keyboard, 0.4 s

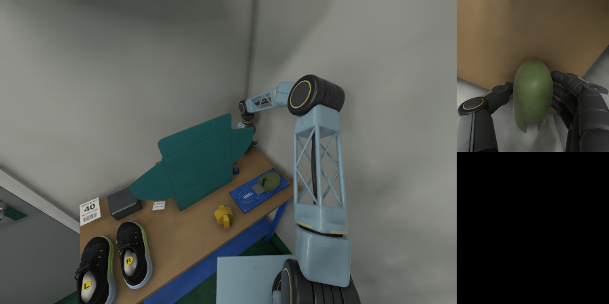R 108 761 837, -1 100 1, -84 -1 54, 73, tips 0 -49 176, 30 43 178, 0 48 178, -30 45 178. Base. Camera 811, 0 71 71, 100 0 0

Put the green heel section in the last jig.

> r1 x18 thumb 0 19 -3 index 0 -10 -2 middle 0 -14 -2 ring 0 -12 -2
